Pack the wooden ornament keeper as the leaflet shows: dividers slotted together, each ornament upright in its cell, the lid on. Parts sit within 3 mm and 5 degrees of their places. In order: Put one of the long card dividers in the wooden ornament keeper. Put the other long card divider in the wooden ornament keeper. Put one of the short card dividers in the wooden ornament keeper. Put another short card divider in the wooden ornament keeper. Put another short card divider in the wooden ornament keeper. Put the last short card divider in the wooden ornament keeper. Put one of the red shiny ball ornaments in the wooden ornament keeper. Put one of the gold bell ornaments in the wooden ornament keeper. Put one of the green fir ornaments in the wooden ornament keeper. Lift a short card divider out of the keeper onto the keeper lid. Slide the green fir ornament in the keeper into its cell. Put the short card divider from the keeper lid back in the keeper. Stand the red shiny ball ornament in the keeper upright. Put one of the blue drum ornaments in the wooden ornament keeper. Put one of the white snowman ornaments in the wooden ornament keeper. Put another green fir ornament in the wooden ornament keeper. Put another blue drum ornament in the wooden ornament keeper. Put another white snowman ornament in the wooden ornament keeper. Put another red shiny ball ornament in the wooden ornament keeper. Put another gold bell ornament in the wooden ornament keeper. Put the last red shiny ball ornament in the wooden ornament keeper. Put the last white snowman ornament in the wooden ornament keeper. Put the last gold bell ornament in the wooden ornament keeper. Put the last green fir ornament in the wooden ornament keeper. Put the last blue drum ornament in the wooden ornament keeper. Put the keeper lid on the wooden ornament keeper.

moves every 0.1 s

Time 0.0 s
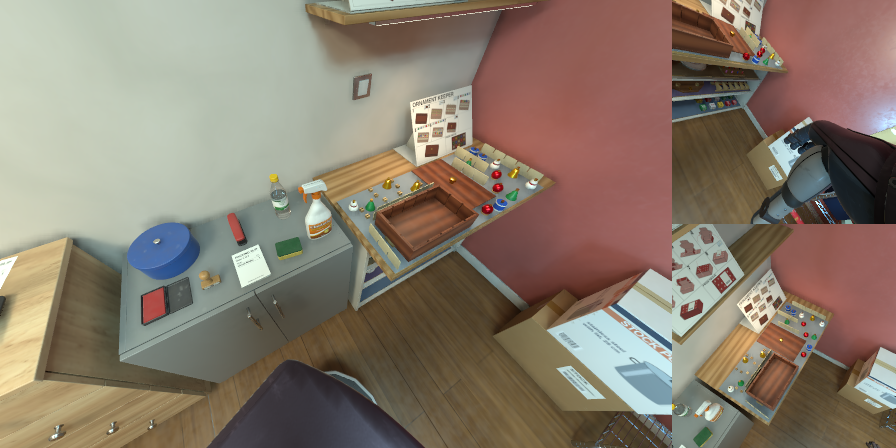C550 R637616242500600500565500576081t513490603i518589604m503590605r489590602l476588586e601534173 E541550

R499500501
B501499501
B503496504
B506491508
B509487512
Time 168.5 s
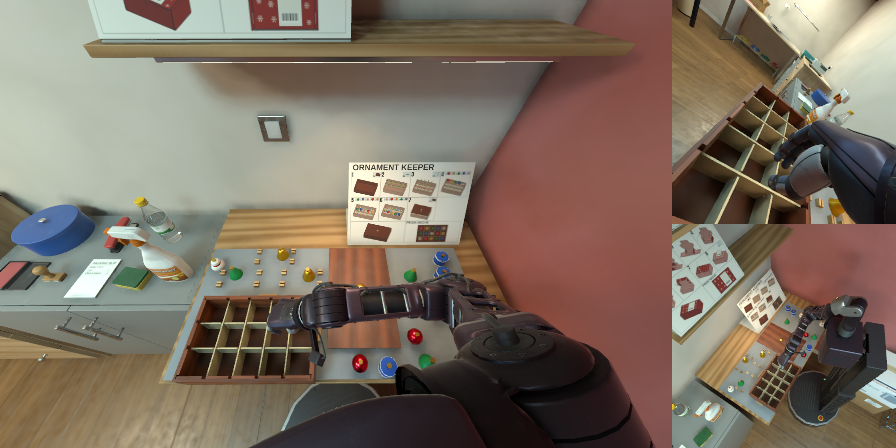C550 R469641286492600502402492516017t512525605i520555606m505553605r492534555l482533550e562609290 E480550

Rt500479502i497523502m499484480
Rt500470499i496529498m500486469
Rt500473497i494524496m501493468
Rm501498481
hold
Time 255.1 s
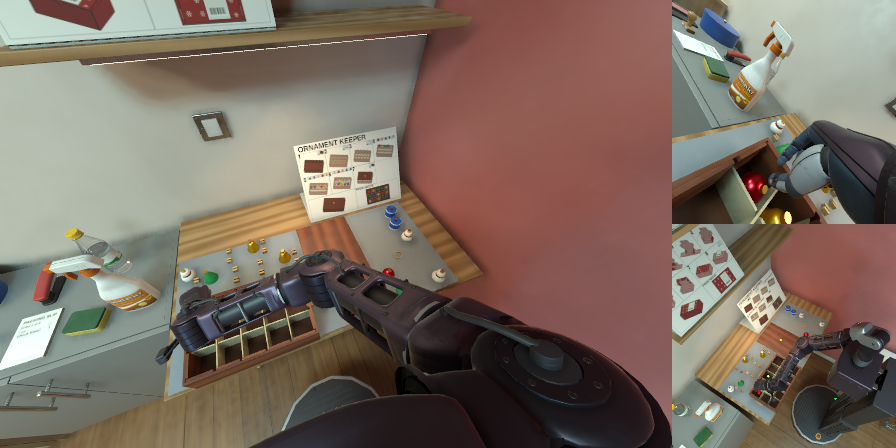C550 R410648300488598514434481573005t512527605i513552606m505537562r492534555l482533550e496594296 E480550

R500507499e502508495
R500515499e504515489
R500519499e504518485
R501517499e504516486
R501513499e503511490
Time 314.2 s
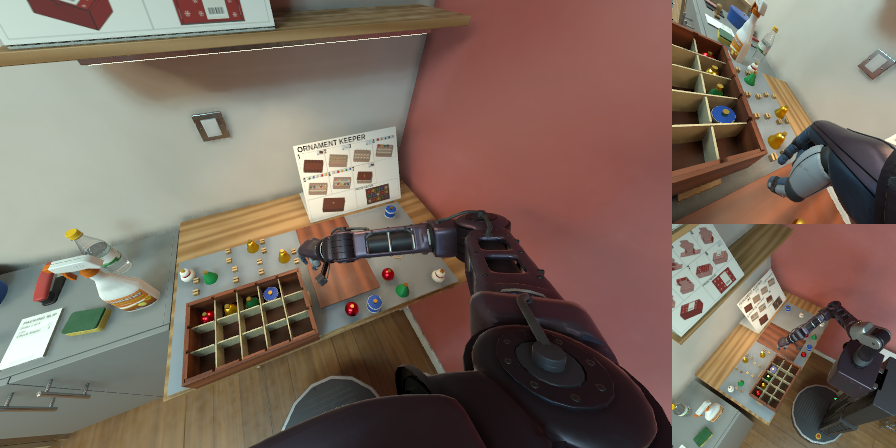C550 R483643332494600504418493557009t512524604i513554606m506536562r491533555l481534549e567583310 E480550

R557500528500505499500
R558500529500506499500
R557500528500505500500
R558500529500505500500
R559499529500505500500
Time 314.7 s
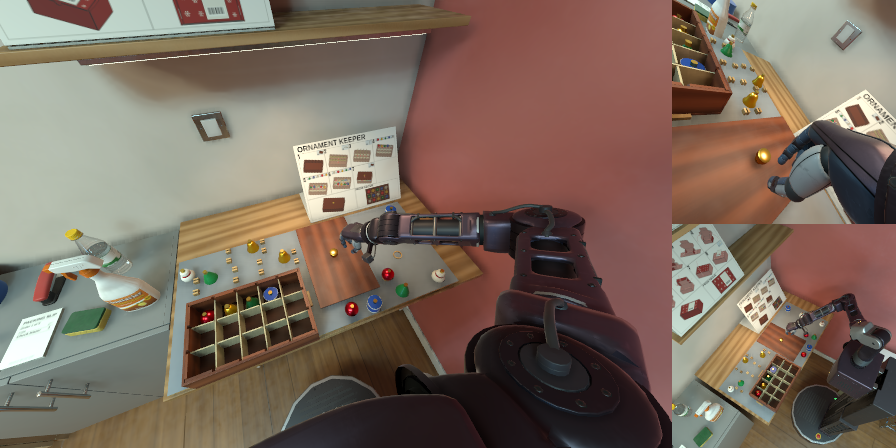C550 R510643345495600505423493564009t512524604i513554606m506536562r491533555l481534549e584572303 E480550

R558499529500505500500
R557499528500505499500e513476495
R558500529500505499500e509479497
R557499529500506499500e508492494
R556499528500505500500
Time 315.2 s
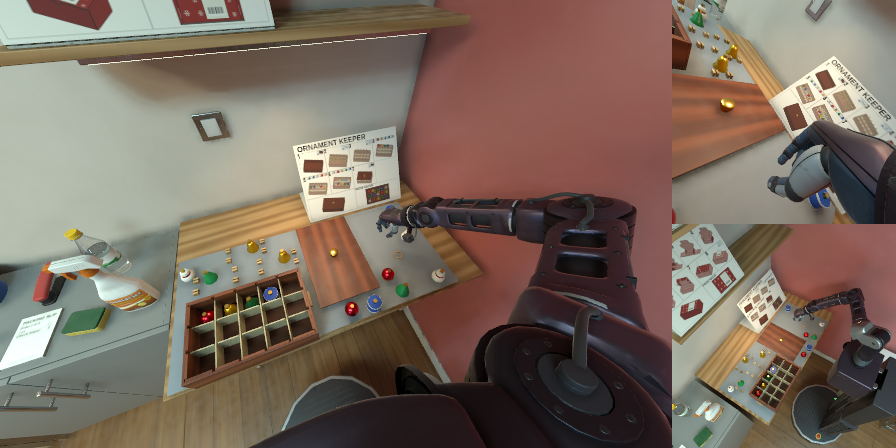C550 R542643362496600505430494571009t512524604i513554606m506536562r491533555l481534549e591563299 E480550

R555500526500505500500
R553500526501504500500
R544503522501504500500
R533507516500503500500
R519512509
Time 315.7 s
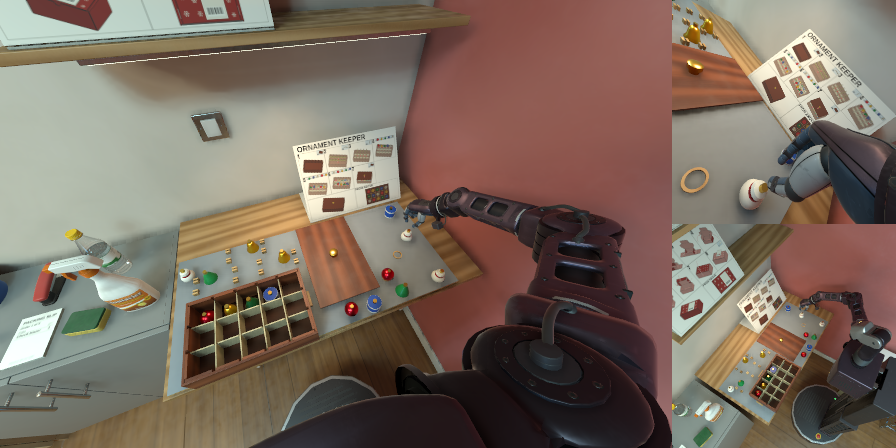C550 R565645373495600505435493576009t512524604i513554606m506536562r491533555l481534549e591569297 E480550

R508515504
R501511500
R499505499
hold
R499499499
hold
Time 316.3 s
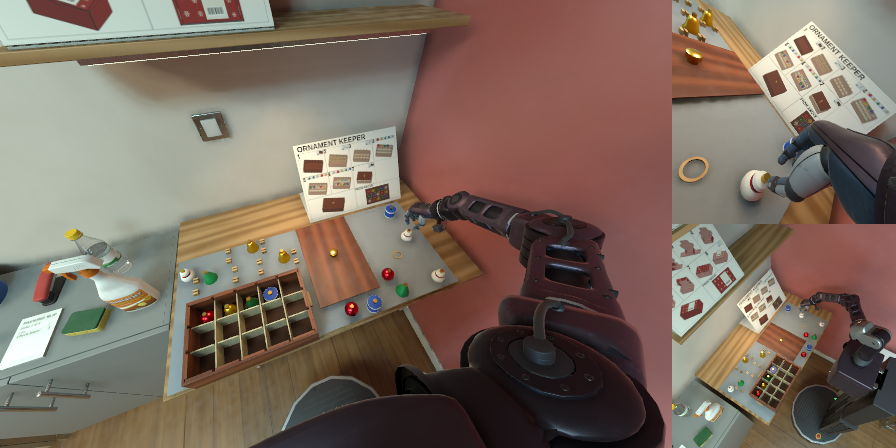C550 R566649374496600505435494576009t512524604i513554606m506536562r491533555l481534549e588573298 E480550

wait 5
R499498500
hold
hold
hold
R499507500
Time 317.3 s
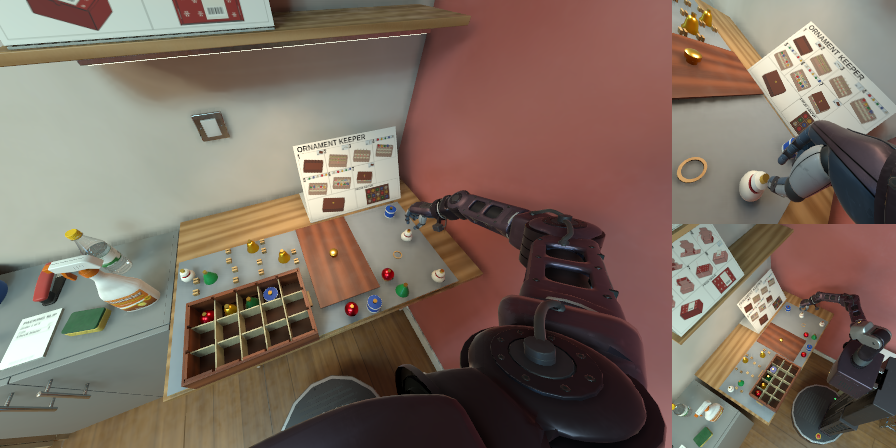C550 R566649374496600505435494576009t512524604i513554606m506536562r491533555l481534549e588573298 E480550

R500515501501500500500
R500518502
R500516501
R499514500
R499511499
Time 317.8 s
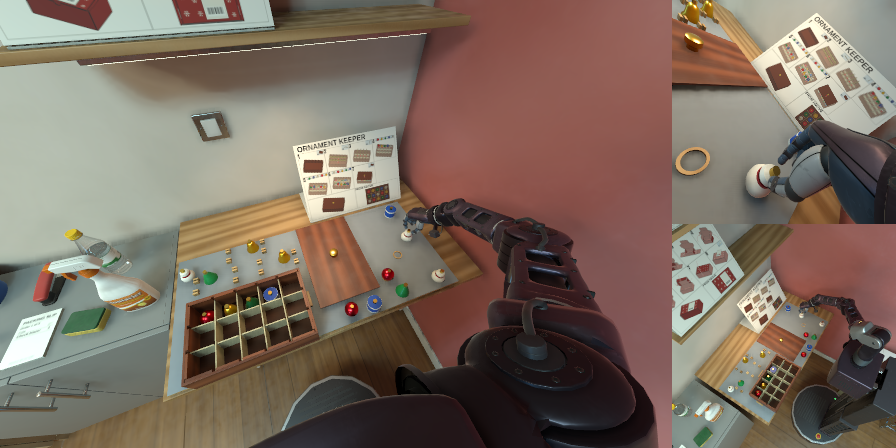C550 R566656375496600506435493576009t512524604i513554606m506536562r491533555l481534549e583580300 E480550

R499506499
hold
hold
Rt500505500i500494500l501499502
hold
Rt500505500i501494500
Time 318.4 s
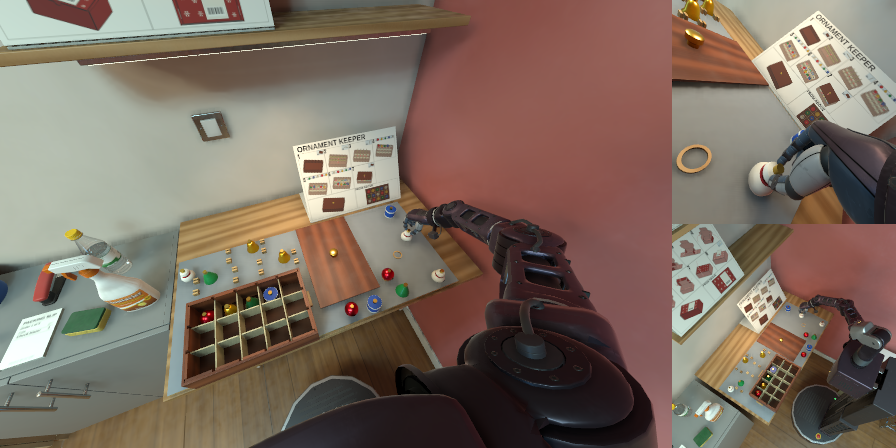C550 R566658375496600506435493576006t512526605i513552606m506536562r491533555l482533550e582581300 E480550

R499500499t500505500i501494500
Rt500506500i500498499
Rt500507500
Rt501506498i502491497m500500499l500500499
Ri502489498m500500498r500500498l500500498
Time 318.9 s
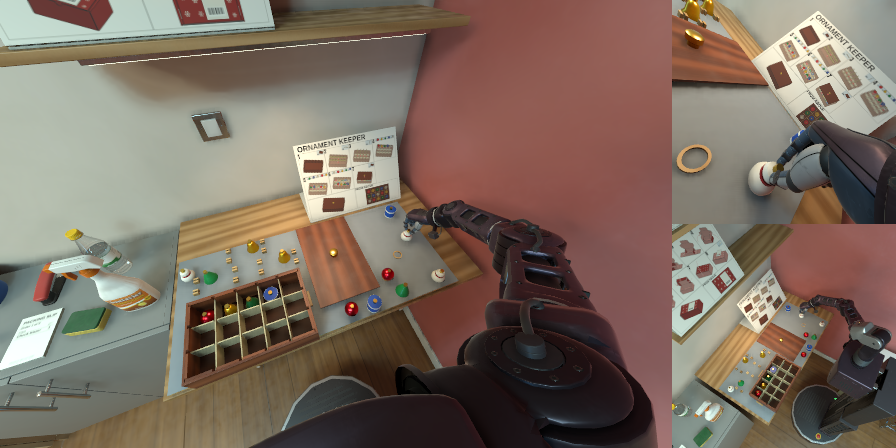C550 R566658375496600506435493576002t512529606i513551606m506536562r491533555l482533550e582581300 E480550

Rm500500497
Rr500500498l500500498
Ri501492497m500500498r500501498l500500498
hold
hold
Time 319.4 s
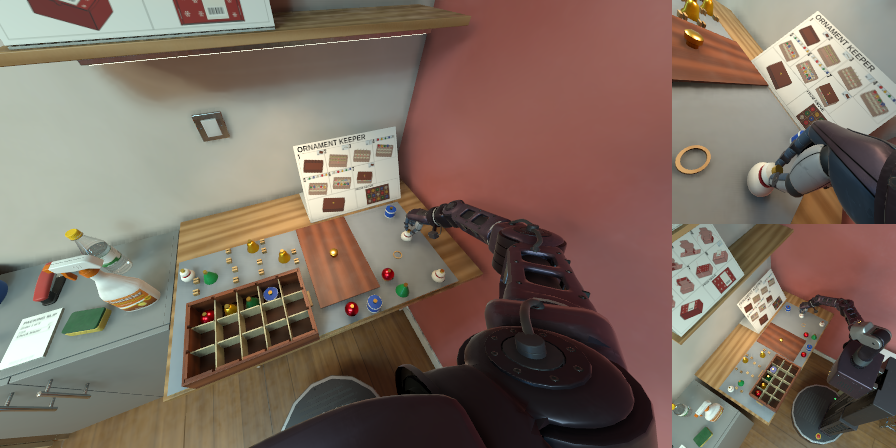C550 R566658375496600506435493576003t512527605i514548606m506536559r491534552l482533547e582581300 E480550

hold
R499491499
R499481498
R500466499e518472498
R499456498e521466495
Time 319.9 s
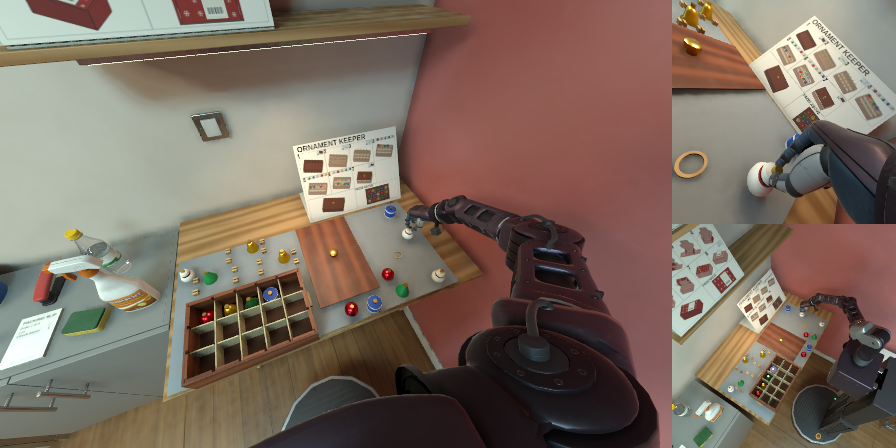C550 R566651375496600506435493576003t512527605i514548606m506536558r491534552l482533547e586575299 E480550

R493451495500501500500
R484455490
R468467483500499500500
R455481476500497500500
R445492471499497501500
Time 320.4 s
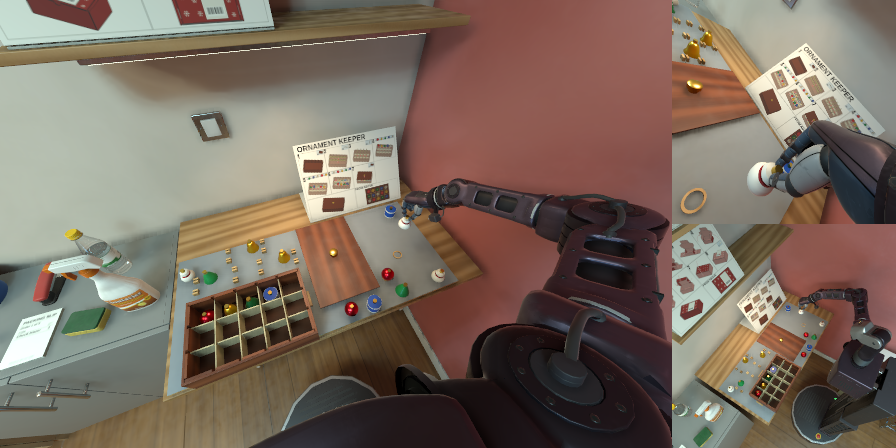C550 R555633369497600506434493575002t512527605i514548606m506536558r491534552l482533547e595561295 E480550

R442497469499497501500
R440499468499497500500
R440500468500497500500
R440500468500497500500
R440500468500497501500e485511514
